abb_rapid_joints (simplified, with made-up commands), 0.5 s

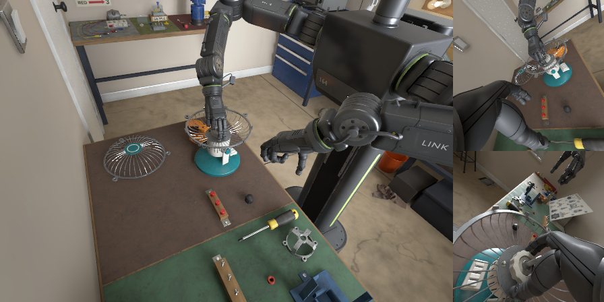R joints 107 53 -128 112 116 -32 -42, 449 -148 145, 0 -2 -100, 19 98 -2, 64, tips 13 1 105, 20 78 105, 5 77 105, -9 34 55, -18 33 50. L joints 118 64 -118 126 99 -44 -2, 430 150 258, 0 0 -100, -50 87 0, 66, tips 13 0 105, 20 -78 106, 5 -78 105, -8 -34 56, -18 -33 50. Torso joints 734. Base. Camera 740 428 651, -36 -64 -68, -89 44 6
T_ROB_R: MoveAbsJ [106.6,52.8,-128.3,111.9,116.1,-32.1,-41.6], v10, fine, tool0;
T_ROB_R: g_MoveTo 63.6;
T_ROB_R: Set_thumb [12.9,1.2,104.6];
T_ROB_R: Set_index [20.3,77.6,105.3];
T_ROB_R: Set_middle [5.2,77.2,105.0];
T_ROB_R: Set_ring [-8.7,34.1,55.3];
T_ROB_R: Set_little [-17.7,32.5,50.2];
T_ROB_L: MoveAbsJ [118.2,63.7,-118.2,126.4,99.2,-43.6,-1.7], v10, fine, tool0;
T_ROB_L: g_MoveTo 65.7;
T_ROB_L: Set_thumb [13.1,-0.1,105.0];
T_ROB_L: Set_index [19.7,-78.4,105.8];
T_ROB_L: Set_middle [5.3,-78.4,105.3];
T_ROB_L: Set_ring [-8.1,-34.1,55.7];
T_ROB_L: Set_little [-17.7,-32.7,50.0];
Set_torso [734.3];
Set_base [0.0,0.0,0.0];

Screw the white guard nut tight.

T_ROB_R: MoveAbsJ [93.9,39.1,-112.4,88.6,131.8,-76.0,-104.5], v200, fine, tool0;
T_ROB_R: g_MoveTo 56.6;
T_ROB_R: Set_thumb [12.9,6.2,104.6];
T_ROB_R: Set_index [20.3,72.1,105.4];
T_ROB_R: Set_middle [5.2,71.2,105.0];
T_ROB_R: Set_ring [-8.8,34.1,54.8];
T_ROB_R: Set_little [-17.4,32.6,50.2];
T_ROB_L: MoveAbsJ [118.1,63.7,-118.3,126.5,99.0,-43.5,-1.6], v10, fine, tool0;
T_ROB_L: g_MoveTo 65.8;
T_ROB_L: Set_thumb [13.0,-0.7,105.0];
T_ROB_L: Set_index [19.7,-78.0,105.8];
T_ROB_L: Set_ring [-8.1,-34.1,55.8];
T_ROB_L: Set_little [-17.6,-32.7,50.0];
Set_torso [735.4];
Set_base [0.0,-0.1,0.0];
